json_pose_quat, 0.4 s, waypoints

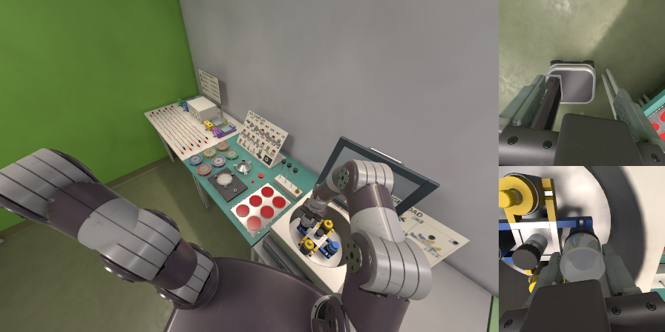R 439 -156 968, 0 0 -100, 45 89 0, 54. L 102 485 1067, 0 1 -100, 98 -18 0, 94. Base. Camera 18 23 1732, 66 18 -73, 26 -97 0
{"right": {"position": [0.439, -0.156, 0.968], "rotation": [0.002, -0.233, -0.972, -0.001], "gripper": 0.054}, "left": {"position": [0.102, 0.485, 1.067], "rotation": [0.004, -0.767, -0.641, -0.003], "gripper": 0.094}, "base": [0.000, 0.000, 0.000]}

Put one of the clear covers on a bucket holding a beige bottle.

{"right": {"position": [0.439, -0.155, 0.968], "rotation": [-0.001, -0.625, -0.781, 0.002], "gripper": 0.050}}
